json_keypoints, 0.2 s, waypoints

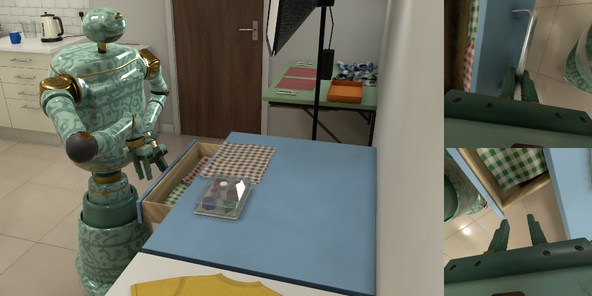R 329 -110 856, 24 -2 -97, 97 -5 24, 34. L 187 186 696, 66 -12 -74, -75 -18 -64, 12. Base. Camera 1313 -1175 1638, -47 77 -43, 86 51 -2
{"right": {"points": [300.4, -107.5, 972.9, 302.4, -109.1, 850.0, 354.9, -111.7, 862.7]}, "left": {"points": [108.2, 201.2, 785.2, 175.2, 183.5, 686.0, 199.2, 189.2, 706.3]}, "base": [0.0, 0.0, 0.000]}

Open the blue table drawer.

{"right": {"points": [299.4, -107.7, 973.4, 301.6, -109.3, 850.4, 354.0, -111.9, 863.2]}, "left": {"points": [84.7, 196.2, 787.0, 146.4, 177.0, 684.8, 169.3, 182.5, 701.7]}, "base": [0.3, 0.0, -0.001]}
